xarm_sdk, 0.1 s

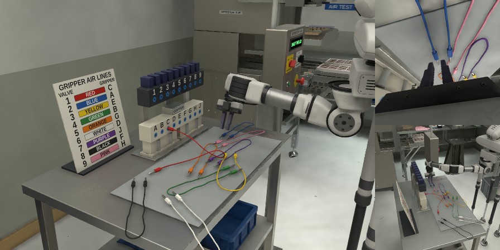R 713 -326 54, 9 40 -91, -98 21 0, 18. Base. Camera 347 1189 652, 32 -88 -35, -94 -34 0
arm.set_servo_cartesian([712.7, -325.9, 54.2, -179.8, 24.3, -102.1])
arm.set_gripper_position(138)
base.move(0.0, 0.0, 0.0)

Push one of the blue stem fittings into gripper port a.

arm.set_servo_cartesian([711.1, -327.3, 45.5, -179.8, 24.1, -101.8])
base.move(0.1, 0.0, 0.0)
